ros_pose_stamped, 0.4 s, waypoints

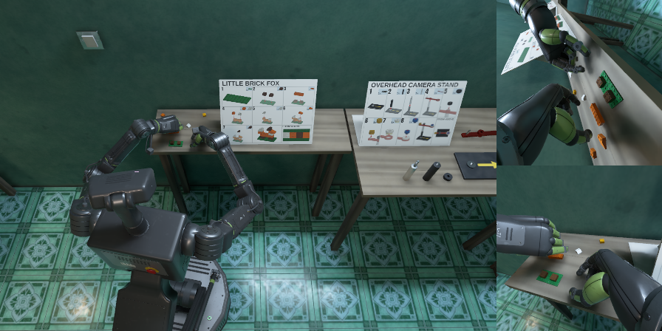R 561 6 808, -11 64 -76, 99 16 -1, 16, tips 15 25 125, 16 68 125, 6 44 74, -10 40 66, -21 39 60. L 615 114 823, 67 20 -72, -29 96 0, 37, tips 15 -11 124, 15 -81 125, 6 -43 74, -10 -40 66, -22 -39 60. Base. Camera -354 -431 2108, 54 10 -84, 19 -98 0
right_pose: {position: {x: 0.5607, y: 0.0062, z: 0.8078}, orientation: {x: -0.608, y: -0.714, z: -0.221, w: 0.267}}
right_gripper: {position: 0.0158}
right_thumb: {thumb_x: 0.0150, thumb_y: 0.0251, thumb_z: 0.1247}
right_index: {index_x: 0.0155, index_y: 0.0684, index_z: 0.1252}
right_middle: {middle_x: 0.0061, middle_y: 0.0436, middle_z: 0.0741}
right_ring: {ring_x: -0.0098, ring_y: 0.0398, ring_z: 0.0660}
right_little: {little_x: -0.0210, little_y: 0.0386, little_z: 0.0597}
left_pose: {position: {x: 0.6153, y: 0.1135, z: 0.8231}, orientation: {x: -0.138, y: 0.916, z: 0.055, w: 0.373}}
left_gripper: {position: 0.0367}
left_thumb: {thumb_x: 0.0150, thumb_y: -0.0106, thumb_z: 0.1244}
left_index: {index_x: 0.0153, index_y: -0.0811, index_z: 0.1251}
left_middle: {middle_x: 0.0062, middle_y: -0.0434, middle_z: 0.0737}
left_ring: {ring_x: -0.0099, ring_y: -0.0403, ring_z: 0.0655}
left_little: {little_x: -0.0215, little_y: -0.0392, little_z: 0.0596}
base: {forward: 0.0000, left: 0.0000, turn_left: 0.000}

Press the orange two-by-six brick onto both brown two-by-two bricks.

right_pose: {position: {x: 0.5609, y: 0.0065, z: 0.8082}, orientation: {x: -0.608, y: -0.714, z: -0.221, w: 0.267}}
right_gripper: {position: 0.0154}
right_thumb: {thumb_x: 0.0152, thumb_y: 0.0259, thumb_z: 0.1247}
right_index: {index_x: 0.0154, index_y: 0.0685, index_z: 0.1252}
right_middle: {middle_x: 0.0057, middle_y: 0.0436, middle_z: 0.0732}
right_ring: {ring_x: -0.0098, ring_y: 0.0397, ring_z: 0.0660}
right_little: {little_x: -0.0206, little_y: 0.0386, little_z: 0.0597}
left_pose: {position: {x: 0.6256, y: 0.1207, z: 0.8263}, orientation: {x: -0.144, y: 0.961, z: 0.035, w: 0.235}}
left_gripper: {position: 0.0398}
left_thumb: {thumb_x: 0.0151, thumb_y: -0.0091, thumb_z: 0.1244}
left_index: {index_x: 0.0149, index_y: -0.0841, index_z: 0.1258}
left_middle: {middle_x: 0.0057, middle_y: -0.0435, middle_z: 0.0738}
left_ring: {ring_x: -0.0098, ring_y: -0.0398, ring_z: 0.0660}
left_little: {little_x: -0.0208, little_y: -0.0393, little_z: 0.0594}
base: {forward: 0.0003, left: -0.0005, turn_left: 0.000}
